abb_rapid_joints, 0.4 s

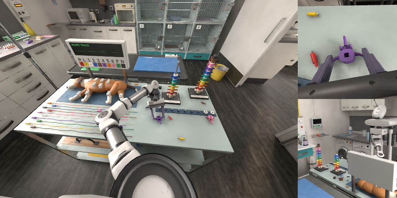R joints -49 71 88 89 67 113 111, 639 -21 22, -67 -24 -70, -34 94 0, 63. Torso joints 634. Base. Camera 250 8 606, 69 7 -72, 10 -100 0
MoveAbsJ [-49.5,70.9,87.8,89.4,67.4,112.8,111.2], vmax, fine, tool0;
g_MoveTo 63.1;
Set_torso [634.4];
Set_base [0.0,0.0,0.0];

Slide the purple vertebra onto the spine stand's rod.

MoveAbsJ [-53.5,81.0,90.9,93.4,55.2,102.9,103.3], vmax, fine, tool0;
g_MoveTo 53.1;
Set_base [0.2,-0.2,0.0];
